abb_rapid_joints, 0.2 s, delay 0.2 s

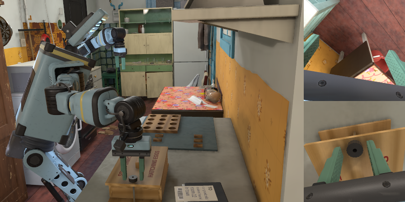R joints 115 112 -89 58 89 -91 -114, 116 -837 102, -1 0 -100, -87 49 1, 40. L joints 140 40 -86 107 115 -103 71, 430 168 295, 0 0 -100, 0 100 0, 110. Torso joints 422. Base. Camera -148 -1580 540, 40 88 -25, 91 -42 -3
T_ROB_R: MoveAbsJ [115.2,112.2,-89.1,58.4,88.8,-91.2,-114.3], vmax, fine, tool0;
T_ROB_R: g_MoveTo 40.5;
T_ROB_L: MoveAbsJ [139.8,39.5,-85.9,107.2,114.7,-102.7,71.1], vmax, fine, tool0;
T_ROB_L: g_MoveTo 110.0;
Set_torso [422.2];
Set_base [0.0,0.0,0.0];

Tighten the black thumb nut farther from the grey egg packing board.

T_ROB_R: MoveAbsJ [115.4,112.2,-90.2,58.4,89.2,-90.4,-114.4], vmax, fine, tool0;
T_ROB_R: g_MoveTo 18.5;
